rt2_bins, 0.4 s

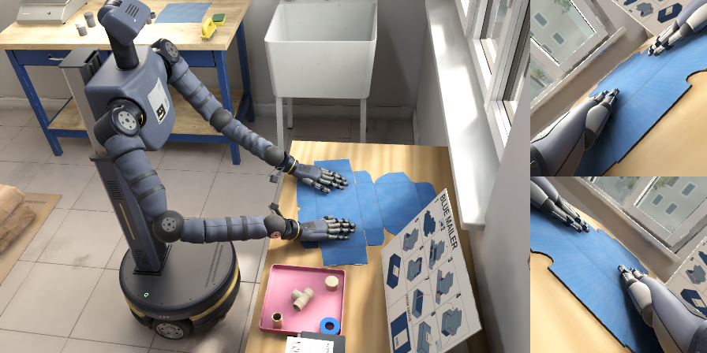R 681 -257 732, 33 13 -94, 87 35 35, 31, tips 56 104 74, 26 145 96, 4 155 100, -18 146 96, -39 121 88. L 653 -32 732, 35 -5 -93, -92 14 -36, 31, tips 55 -104 74, 27 -145 95, 5 -156 99, -18 -146 96, -39 -122 87. Base. Camera 742 -1330 1961, -16 74 -65, 99 14 -9

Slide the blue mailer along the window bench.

0 101 151 127 127 129 123 181 128 128 128 128 128 128 129 127 128 128 128 128 128 128 127 105 151 126 129 127 124 178 128 128 128 128 128 128 128 130 130 128 128 128 127 128 127 128 128 128
